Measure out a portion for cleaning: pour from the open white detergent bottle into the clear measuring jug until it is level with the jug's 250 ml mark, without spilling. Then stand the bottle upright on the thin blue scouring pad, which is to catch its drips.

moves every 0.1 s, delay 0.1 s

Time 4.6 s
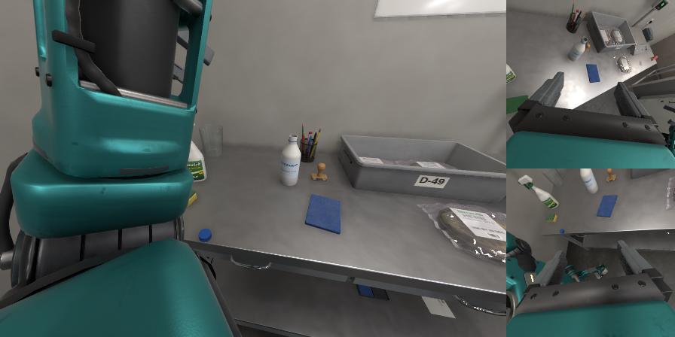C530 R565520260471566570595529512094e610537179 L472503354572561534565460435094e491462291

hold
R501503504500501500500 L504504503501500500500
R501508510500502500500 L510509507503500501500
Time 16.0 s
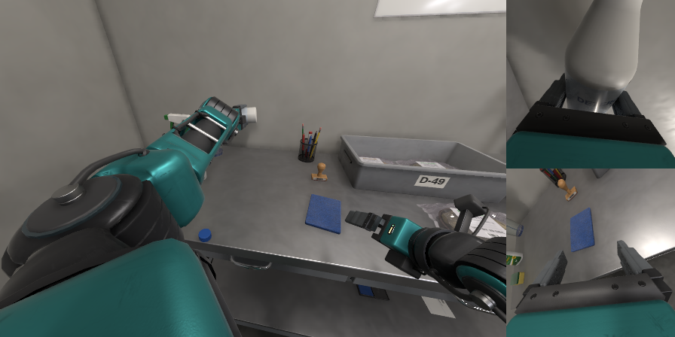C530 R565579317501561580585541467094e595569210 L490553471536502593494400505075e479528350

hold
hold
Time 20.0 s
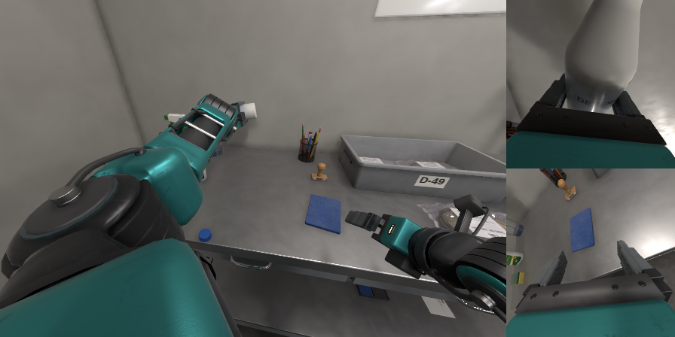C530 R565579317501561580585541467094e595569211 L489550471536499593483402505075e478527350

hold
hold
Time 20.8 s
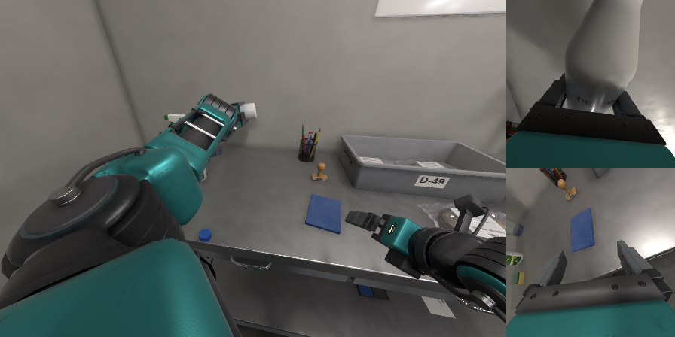C530 R565579317501561580585541467094e595569211 L489550471536499593483402505075e478527350

L502508499500500507500
L504514500501500513500
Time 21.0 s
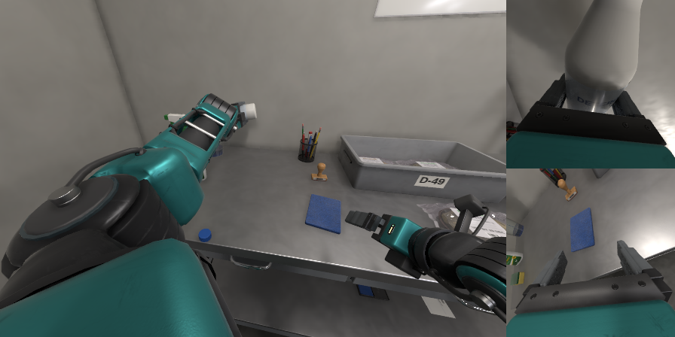C530 R565579317501561580585541467094e595569211 L489551471536501593488401506075e479527350

L503517500501500516500
L501517500501500516500
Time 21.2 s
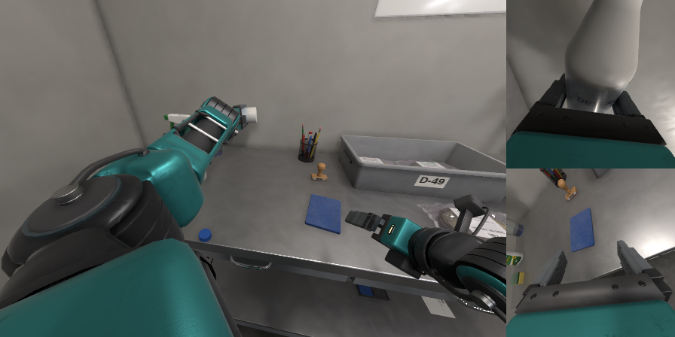C530 R565579317501561580585541467094e595569211 L490554471536503593497400505075e480528350

L500514500501500516500
L500512500501500516500
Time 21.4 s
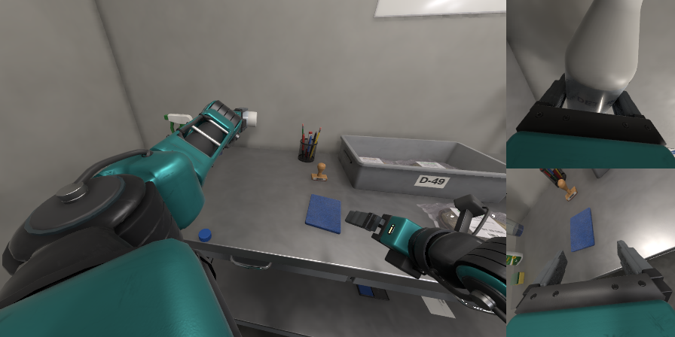C530 R565579317501561580585541467094e595569211 L490559471535508593512401504075e481531350

L499510500501500516500
L497509500501500516500
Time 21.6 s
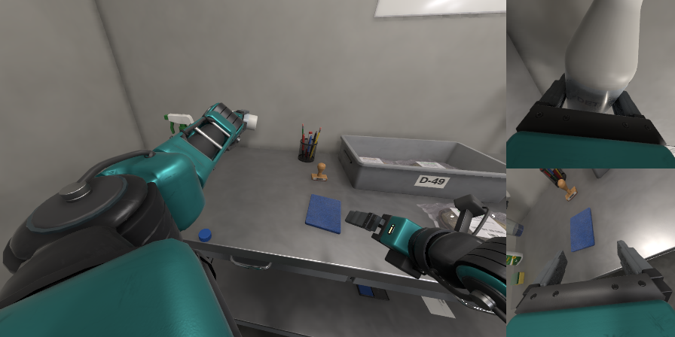C530 R565579317501561580585541467094e595569211 L490560471534511593522402503075e481531350

L495507500501500516500
L495505500500499515500
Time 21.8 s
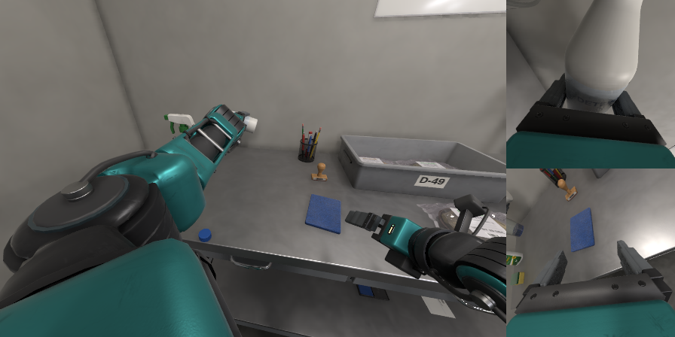C530 R565579317501561580585541467094e595569211 L489562471533514593534406503075e482532350

L496503500500499513500
L497500500501500510500
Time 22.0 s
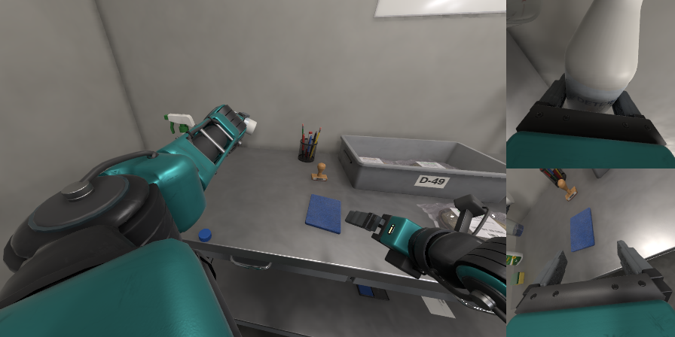C530 R565579317501561580585541467094e595569211 L488564471530518594544410503075e483532350

hold
L499500500500500501500
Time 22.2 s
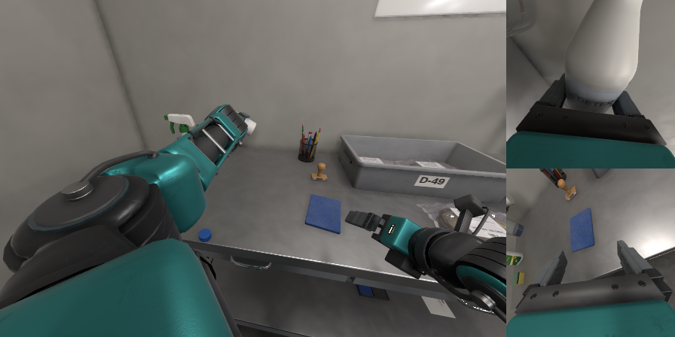C530 R565579317501561580585541467094e595569211 L487564471529519594550413502075e484532350

hold
hold
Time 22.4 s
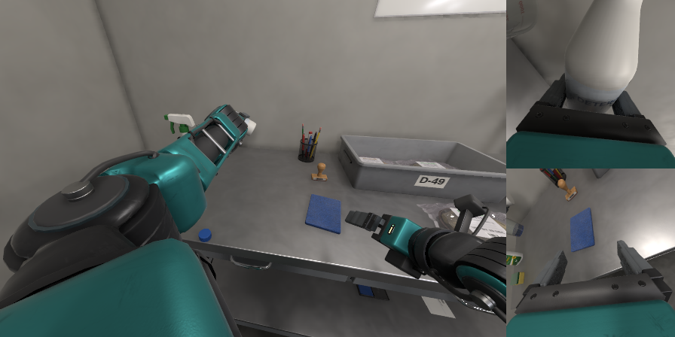C530 R565579317501561580585541467094e595569211 L487564471529519594550414502075e484532350

hold
hold
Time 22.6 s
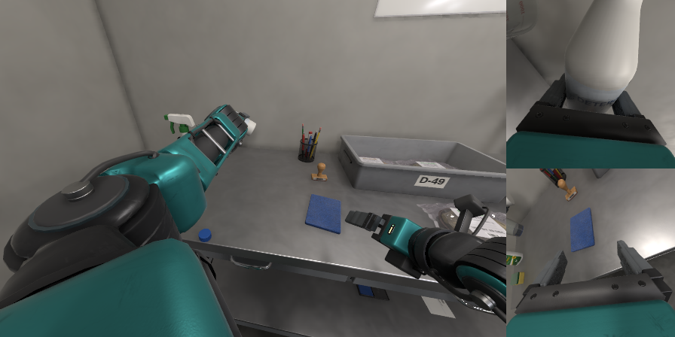C530 R565579317501561580585541467094e595569211 L487564471529519594550414502075e484532350

hold
hold
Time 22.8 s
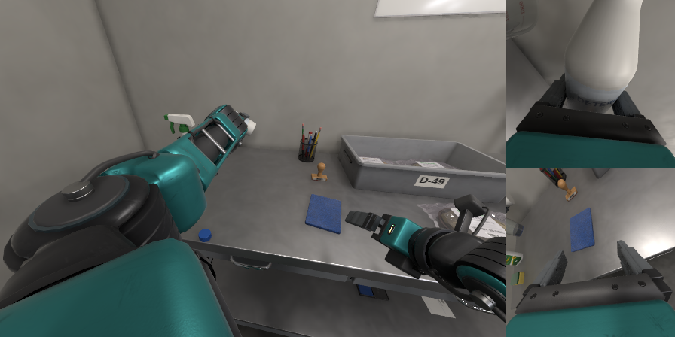C530 R565579317501561580585541467094e595569211 L487564471529519594550414502075e484532350

hold
hold
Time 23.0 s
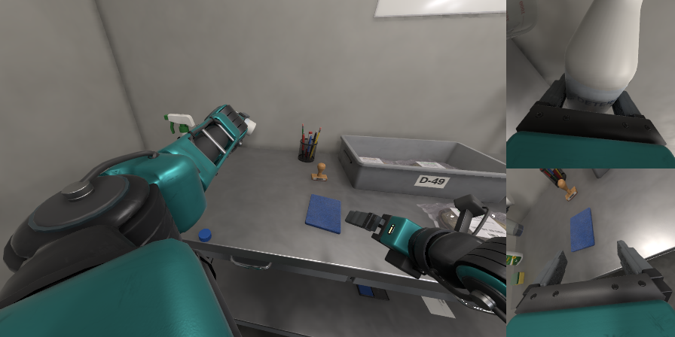C530 R565579317501561580585541467094e595569211 L487564471529519594550414502075e484532350

hold
L501499499500500497500
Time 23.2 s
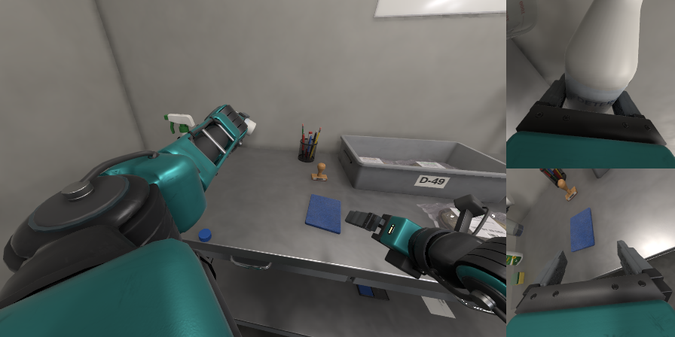C530 R565579317501561580585541467094e595569211 L487564471529519594550414502075e484532350

L503498499500500494500
L504498500500500490500
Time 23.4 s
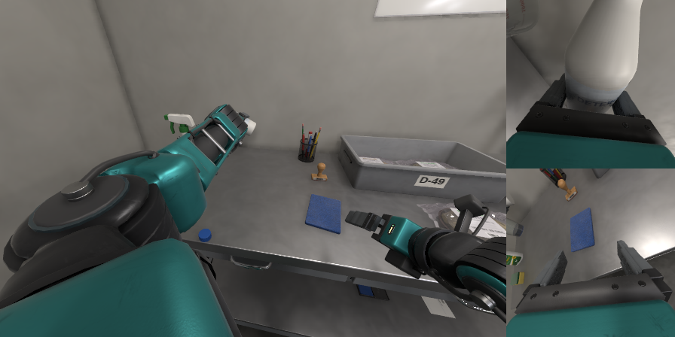C530 R565579317501561580585541467094e595569211 L488563471530518594546411502075e484532350

L504497500499500487500
L503494500499500485500
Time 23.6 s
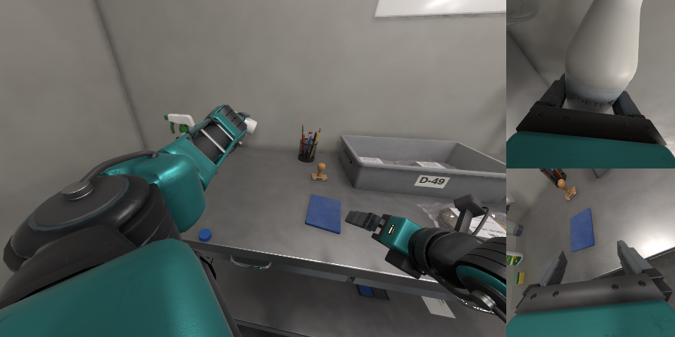C530 R565579317501561580585541467094e595569211 L488563471531516594540408503075e483532350

L504490500499500484500
L504489499499500483500
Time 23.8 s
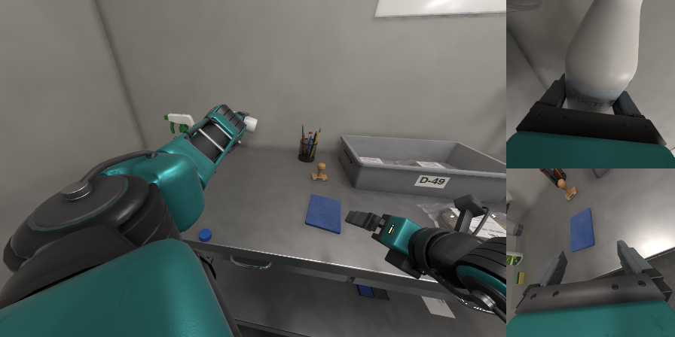C530 R565579317501561580585541467094e595569211 L489562471533513594528404503075e483532350

L502488499500500483500
L500486500500500483500
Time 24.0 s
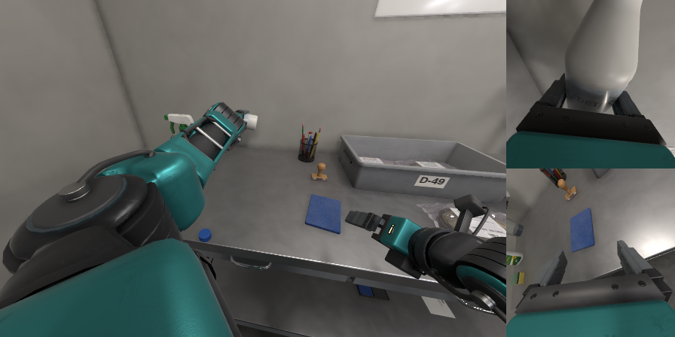C530 R565579317501561580585541467094e595569211 L490559471534509594515401504075e482531350

L499485500499500484500
L499485500499501487500
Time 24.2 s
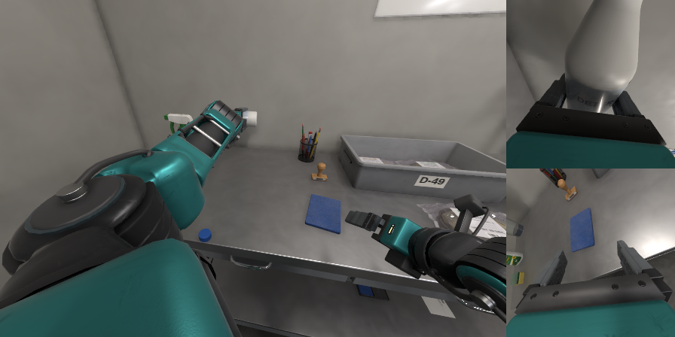C530 R565579317501561580585541467094e595569210 L490556471535505594502400504075e481530350

L498487500500500489500
L498490500500500492500
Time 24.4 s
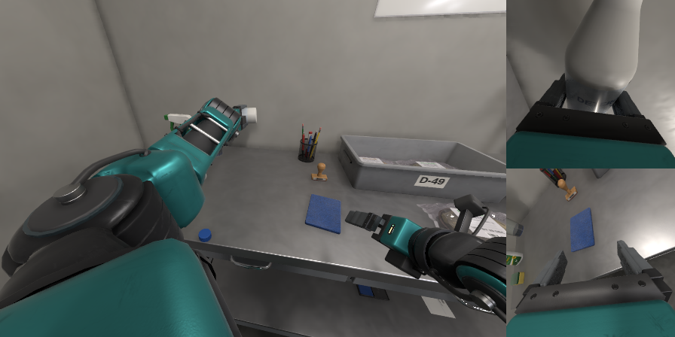C530 R565579317501561580585541467094e595569211 L489553471536502593492400505075e480529350

L498492500500500494500
L498492500500500494500
